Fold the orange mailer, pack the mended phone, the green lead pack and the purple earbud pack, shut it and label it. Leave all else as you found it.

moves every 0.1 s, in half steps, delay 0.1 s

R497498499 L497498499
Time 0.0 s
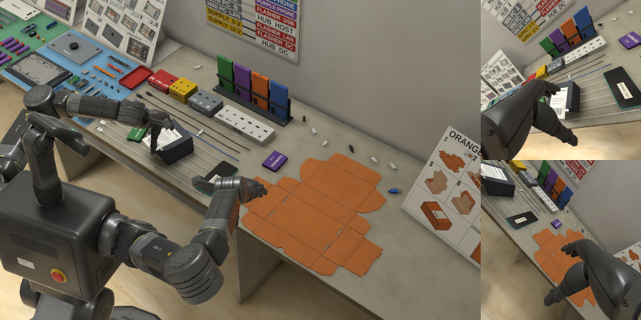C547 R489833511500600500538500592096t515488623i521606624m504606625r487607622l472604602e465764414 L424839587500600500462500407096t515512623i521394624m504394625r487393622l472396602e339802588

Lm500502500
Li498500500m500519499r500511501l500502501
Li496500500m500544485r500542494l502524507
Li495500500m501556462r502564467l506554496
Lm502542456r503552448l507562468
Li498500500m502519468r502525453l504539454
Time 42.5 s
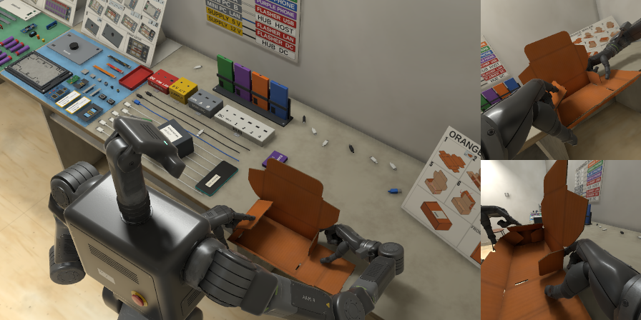C547 R545874506426567508480467592050t521503625i515592625m506544574r490540566l479539560e545826424 L485862510553584506432547443071t515511623i515393623m506456574r490460566l479461560e367851480

Rt471500496i502493501 L511506504508500492500t500489501i499512502
L512508503508500492500t500488501i500512502
L511506504505502496500t500488500i501514501
Rt471499496 L511502504t500496500i501515501
L509500505t500503500i501514501
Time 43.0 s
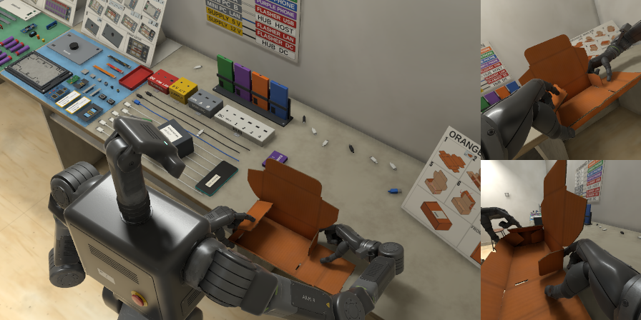C547 R545874506426567508480467592050t521503625i515592626m506544574r490540566l479539560e545826424 L487862511557581510435552445053t515499624i514404625m506456574r490460566l479461560e368851478

L509500505500500500500t500502500i501508501
L507500506t500491500m500500499l500500499
Rt471498495 L507500506499500498500t500483500i501510501m500500497r500500497l500500497
Ri502493500 L510498507t501480500i502513500l501500497
L510498507500500500500i501512500m500500497
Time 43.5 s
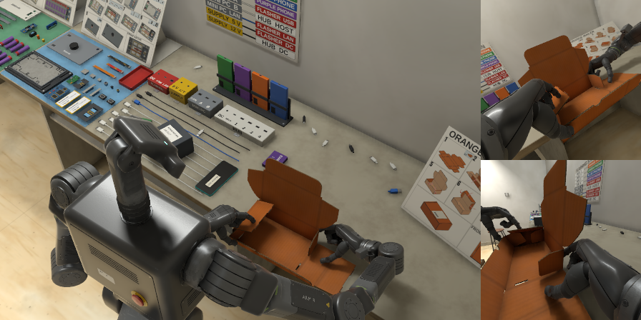C547 R545874506426567508480467592050t521503624i515592626m506544574r490540566l479539560e545826424 L488862512558581510435553445043t514492624i515413626m506456573r491460564l479461558e369851479

L510498507t501486499i501514499m500500497r500500497l501499497
L509500505502500499500t501485498i501514498m500500497
Rt472499496 L509500505m500500497r499500497
Rt472500496 L507500506t500492499i500507499m500500497r499500497l500500498
Ri502495500 L508498508m500500497l500500498
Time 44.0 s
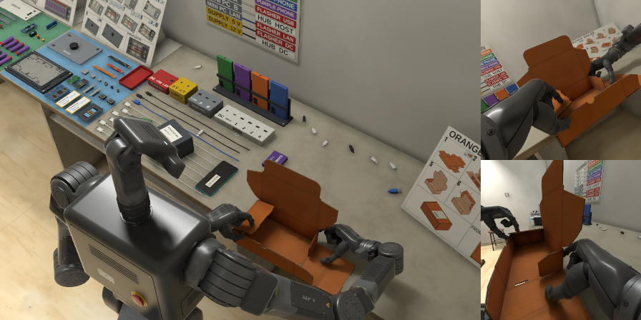C547 R545874506426567508480467592050t520502624i515591625m506544574r490540566l479539560e545827424 L490861513559580511436554446019t516477623i516429624m506456568r490460560l479460554e370852479

Rt472500496 L508502508498506505500t500498500i500501500r500499498l500499498
Ri502495501 L507506510492514512500t500498500i500499501r500498500l500499500
Rt472500496 L505512511488520518500t500499500i500497501m500500502r500499502l500500502
Rt472501496i501495501 L503516512488522523500t500499500m500500503r500500503
L503518512486522524500t499500500m500500504r500501503l501501503
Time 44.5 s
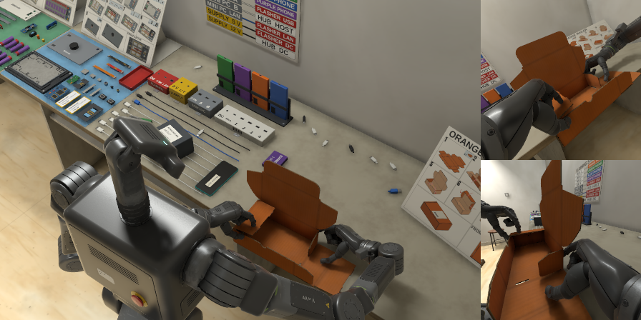C547 R545874506426567508480467592050t520503624i516591625m506544574r490540566l479539560e545826424 L490862513552585502427546450020t516478624i516429625m506456567r490459559l478459554e371852490

Rt472501497 L503516512486522524500i500498500m500500503r500500503
L502510510486512528500m500500503l500501502
Rt472501497 L504502505487500534500t498500500r500500502l500501502
Rt471502496 L507494501486492539500m500500502
L507490501487492541500i499499500r500500501
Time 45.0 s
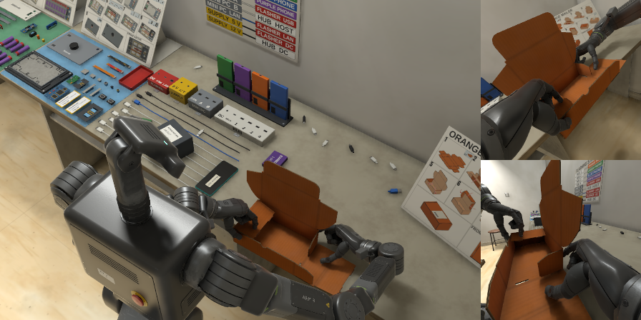C547 R545874506426567508480467592049t520503624i515591625m506544574r490540566l479539560e545827424 L490864514531594487415522453023t516479624i516426625m506456571r490459563l478461557e378849508

Rt471501496 L508488503490496542500t499507500i499494500r500500501
L507490506490504542500t500505500i500497500m500500502r500500502l500500502
Ri501496501 L508490509493514538500t500507500i500494500m500500502
Rt471500496 L506494508496516526500t500505500i500495500
Lt500503500i500494500
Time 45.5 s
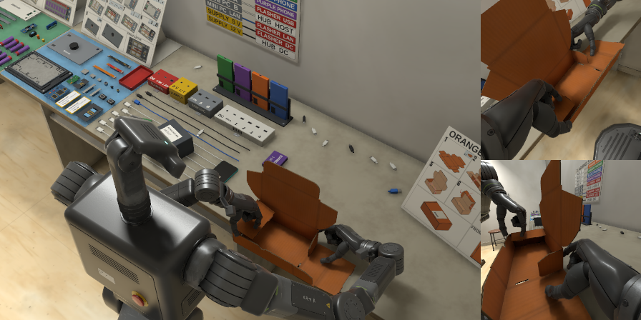C547 R545874506426567508480467592049t520504624i515592626m506544574r490540566l479539560e545827424 L490862514499598480411490455032t515486624i515422625m506456574r490459565l478461559e398848515

L501500502500502504500t499500500i499496500
Lt500499500
Rt471499496 L502500504498500501500i499498501
hold
Ri501496500
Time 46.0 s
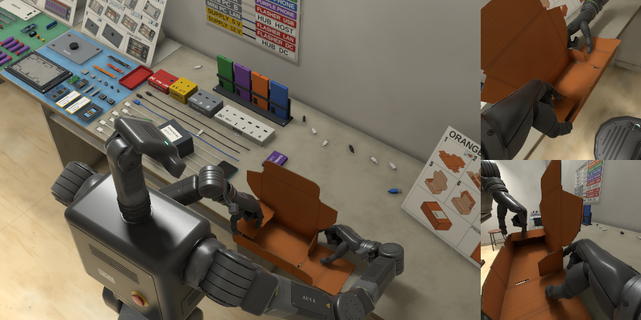C547 R545874505426567508480467592049t520504624i515592626m506544574r490540566l479539560e545827424 L490861514495598480411487457035t515487624i515418626m506456574r490459566l478461560e401846517

R502500504500500500500 L502500504i500499500
Rt470498496
Rt474498496 Li500500499
R499510498t480497496
Rt481497496
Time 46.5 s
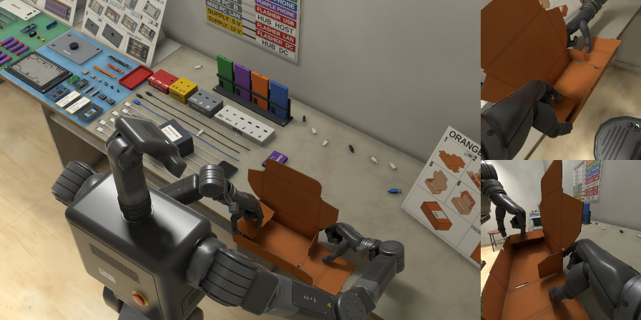C547 R545873506425566507481469593048t512503624i515590626m506544574r490540566l479539560e545826423 L491861514495598480411486457035t515487624i515418625m506456574r490459566l478461560e401846517

Rt483497496i501498500 Li500501500
R497514497t484496497i501499500 L499502503501504502500
R494522496509496496500t485496497 L500502504502512504500
R493528494511496495500t486496498 L501502506503522507500
R491528495510496498500t486496498 L501500508504526509500i500502501
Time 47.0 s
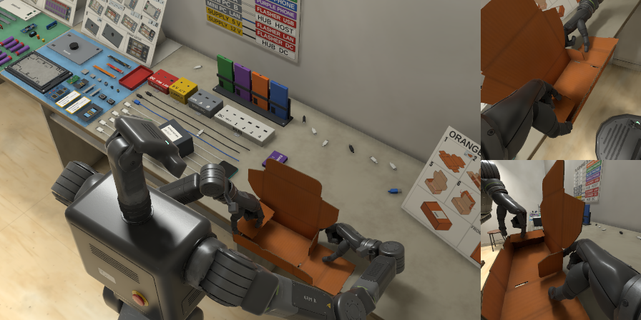C547 R546873506426567508481467592049t514504624i515591625m506544574r490540566l479539560e545826423 L490861515493598481409486462034t515487624i515419625m506456574r490459566l478461560e401846518

Rt485495498 L501500508504528509500
Rt485494498 L500500509505532507500
Rt485494498 L498500510506538504500
Rt485493498i500497501 L499502512505540498500
Rt485493498 L499502512506540493500
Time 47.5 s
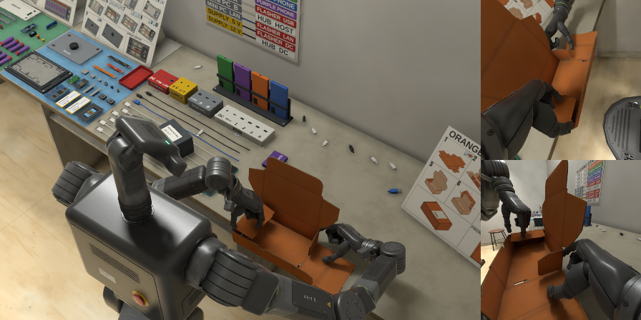C547 R546874506426567508479466592048t517505624i515592625m506544574r490540566l479539560e545826424 L490861517483598490402482488034t515487624i515421626m506456574r490459566l478461560e404842525

R487524495t486492498 L499502512504540489500i500499499
L499502512506540489500
L497504512506540489500i500498499
Rt486492498 L499504512504538485500i500498500
Ri500497500 L499506512498536481500i500498500
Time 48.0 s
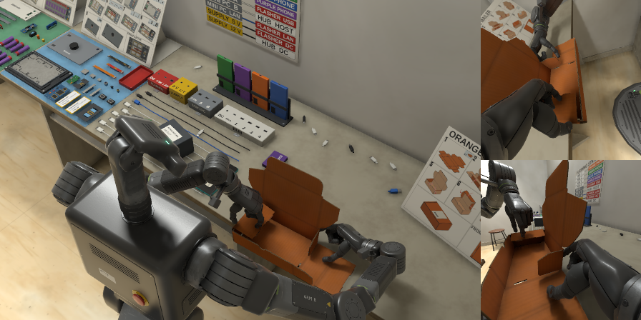C547 R546874506426567508479466592048t517505624i515592626m506544574r490540566l479539560e545826424 L490862520490600500403490522034t515487624i515420625m506456574r490459566l478461560e400839530

Rt487491498 L499506512493534479500
L499506512493534479500
L499508512492534477500
Rt488492498i501497500 L499510512489532474500i500500501
L500508511488524477500
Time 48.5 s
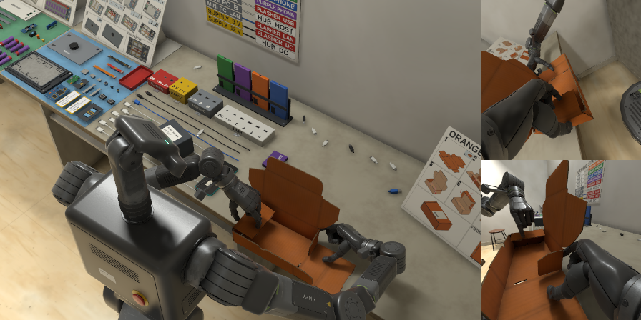C547 R546874506426567508479466592048t517504624i515592625m506544574r490540566l479539560e545826424 L491864522508600495414510550034t515487624i515419625m506456574r490459566l478461560e394837532

L501504506492514486500
hold
Rt489493499 Li500501500
Rt489494499
Rt490494499
Rt490494499
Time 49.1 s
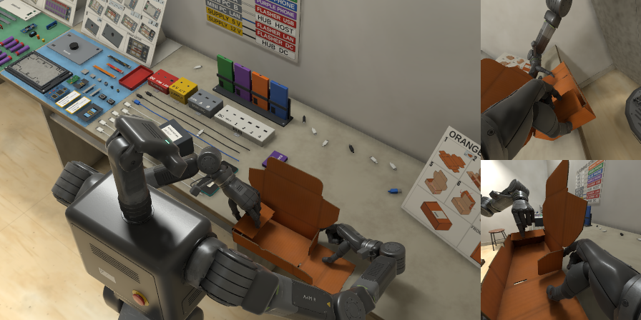C547 R546874506426567508479466592048t518505623i515592625m506544574r490540566l479539560e545826424 L491864523516598489420519556034t515487624i515419626m506456574r490459566l478461560e392837532

Rt490494500 L497502499i500501499
Rt489495499 L495502498
Rt490495500
Rt490494499
Ri500497501
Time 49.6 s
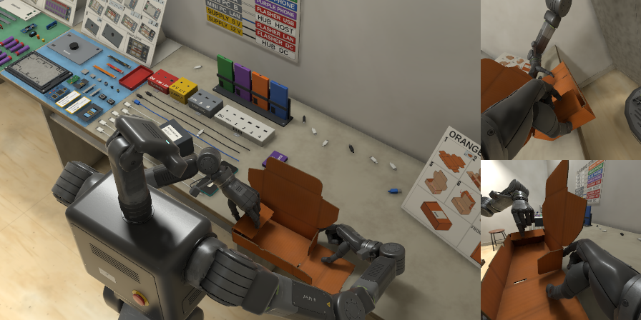C547 R546874506426567509479465591047t520506623i515592625m506544574r490540566l479539560e545827424 L491865522516598489420519556034t515487624i515419625m506456574r490459566l478461560e391838532

hold
Lt500499500i501502500
L499504503505500507500t500495500i500506500
L499510503511500515500
Ri501498500 L499516503513500520500
L499518503514500522500t500501500i500505500
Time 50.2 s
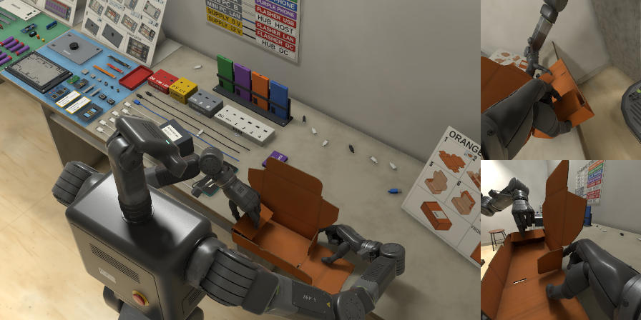C547 R546874506426567509479465591046t520506623i515591626m506544574r490540566l479539560e545827424 L491866523510599494419512557030t515484624i515422625m506456574r490459566l478461560e393837533

Rt490494499 L499518503517500523500t500502500
L499518503517500523500t500498500i501502500
L499518503516500521500t500492499i501506499m500500499r500500499l501500499
Rt491494500 L497518503516500521500t500491499m500500498r500500498l501500498
Rt491495500 L497518503515500524500t500493499i500505500m500500497
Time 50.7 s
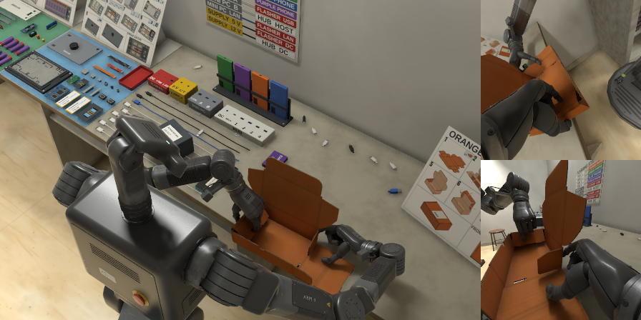C547 R546875506426567509479465591047t520506622i515592625m506544574r490540566l479539560e545827424 L490870524491599507419488557023t515480624i516427624m506456574r490459565l479461559e400834535

Rt492495500 L499518503515500524500t500495499i500504500r500500498l500499498
L497514503512500517500t500496500i500504500
Rt492495500 Lt500496500i500504500
Rt492495500 L495502504t500496500i500504500
L495500502t500497500i500504500
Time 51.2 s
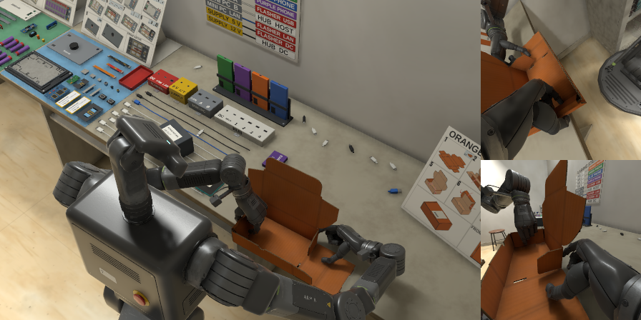C547 R546875506426567509479465591046t521507622i515592625m506544574r490540566l479539560e545827424 L489873524477596516421472555014t515474623i516432624m506457571r490459563l479460557e407833536

Rt493495500 L493498503t500497500i500505500
L495498502t500495499i500506499m500500499
L495498504t501494499i501508499r500500499l500500499
Ri500499500 L495498504t501494499i501509498
L493496505t501494499i501509498m500500499
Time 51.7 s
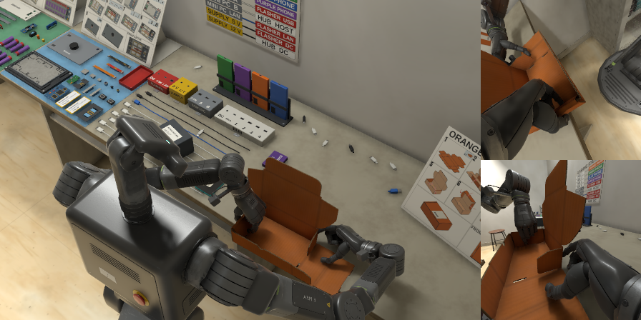C547 R546875506426567509479465591046t522507622i515591625m506544574r490540566l479539560e544827424 L488873525477596516421472555010t515470623i516434625m506457570r490459562l479460556e406833536

Lt500493498i501511497
Lt500492498i501512497r500499499
L496498502t501492498i502513496m500500499l500500499
Rt492494501i499499501 Lt501490498i502514496
Lt501489497i502515495r500500499
